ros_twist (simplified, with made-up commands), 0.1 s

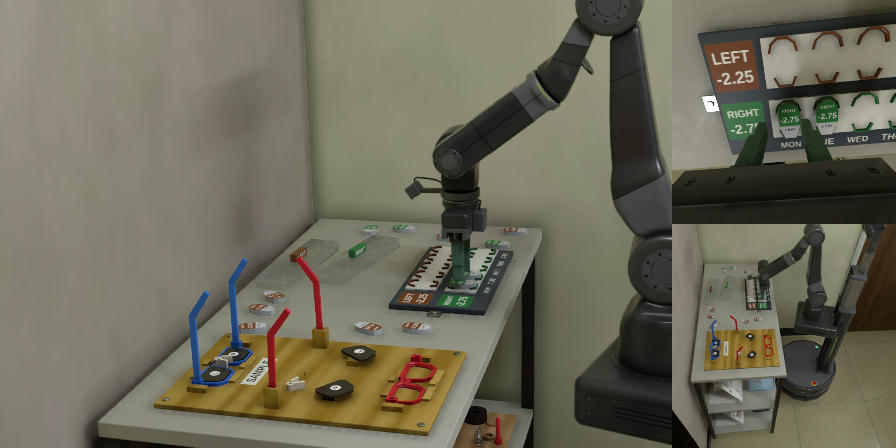R 421 30 53, 0 0 -100, 26 -96 0, 40. Base. Camera -450 1749 720, 53 -80 -29, -84 -54 -4

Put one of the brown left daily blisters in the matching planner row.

twist: {linear: {x: -0.014, y: 0.173, z: 0.021}, angular: {x: 0.04, y: -0.01, z: -0.09}}
gripper: {position: 0.040}
cmd_vel: {linear: {x: 0.000, y: 0.000}, angular: {z: 0.00}}
